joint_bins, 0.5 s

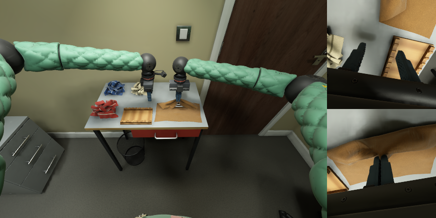R joints 78 35 -87 100 86 -90 64, 753 -90 865, -14 0 -99, 0 -100 0, 2. L joints 94 34 -106 103 90 -76 -21, 759 80 891, 0 0 -100, -100 0 0, 60. Torso joints 658. Base. Head 0 46. Camera 146 0 1418, 69 0 -73, 0 -100 0

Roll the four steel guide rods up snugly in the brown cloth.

132 117 129 99 149 114 111 2 128 128 128 128 128 128 128 139 128 128 128 128 128 128
